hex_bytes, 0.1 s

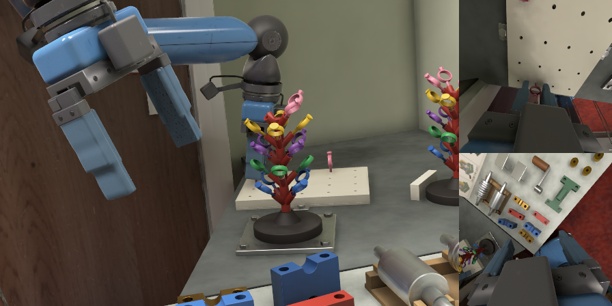R -83 137 581, 34 94 -1, -51 18 -84, 94. L 11 311 1130, -17 99 3, -18 0 -98, 28. Base. Camera 350, -3 24 97, 99 11 0

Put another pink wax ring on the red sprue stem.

8008008008008008000008037FE805800800800C7A800800800
